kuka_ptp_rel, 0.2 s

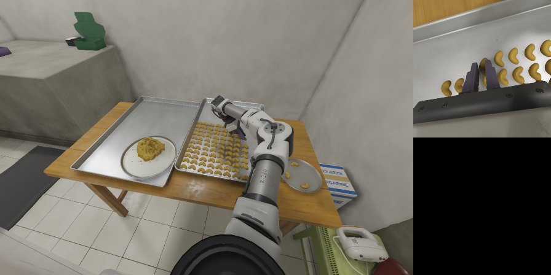R joints 16 92 -108 63 -107 101 131, 875 22 44, 4 -62 -78, -100 -8 2, 14. Torso joints 522. Base. Camera 248 25 617, 68 22 -70, 30 -95 0

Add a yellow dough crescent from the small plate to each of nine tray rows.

PTP_REL {A1 0.70, A2 -0.32, A3 -0.33, A4 0.16, A5 -0.34, A6 -0.66, A7 -0.22}
GRIP(12.2)
